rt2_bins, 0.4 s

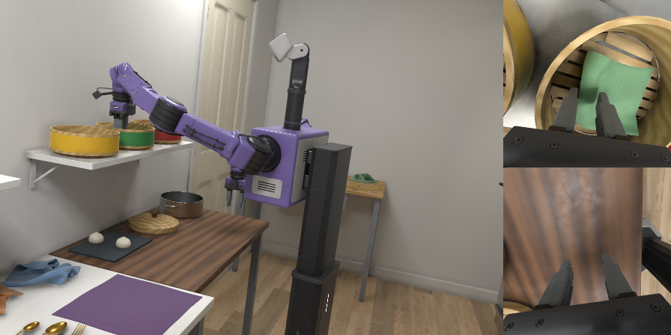R 379 -255 906, 0 0 -100, -99 -17 0, 44. L 590 272 1220, 10 -13 -99, 33 -93 16, 29. Base. Camera -567 1549 1457, 43 -88 -18, -88 -45 11

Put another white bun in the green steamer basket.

0 128 128 128 128 128 128 135 127 129 137 128 128 128 177 128 128 128
